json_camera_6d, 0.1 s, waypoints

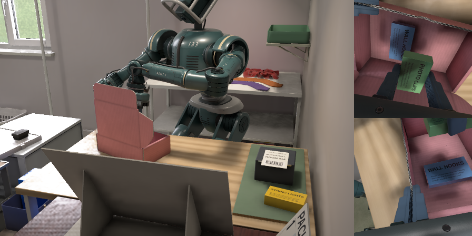R -195 33 1475, 60 78 -20, -60 28 -75, 2. L -171 19 1350, -12 98 16, 80 19 -57, 41. Base. Camera 594, -2 -94 -34
{"right": {"position": [-0.195, 0.033, 1.475], "rotation": [0.527, -0.569, -0.632, -0.601, 0.276, -0.750], "gripper": 0.002}, "left": {"position": [-0.171, 0.019, 1.350], "rotation": [0.592, -0.057, 0.804, 0.796, 0.192, -0.573], "gripper": 0.041}, "base": [0.000, 0.000, 0.000]}

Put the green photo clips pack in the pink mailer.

{"right": {"position": [-0.195, 0.033, 1.475], "rotation": [0.520, -0.573, -0.633, -0.607, 0.273, -0.746], "gripper": 0.000}, "left": {"position": [-0.199, 0.034, 1.375], "rotation": [0.599, -0.108, 0.794, 0.796, 0.193, -0.574], "gripper": 0.039}, "base": [0.000, 0.000, 0.000]}
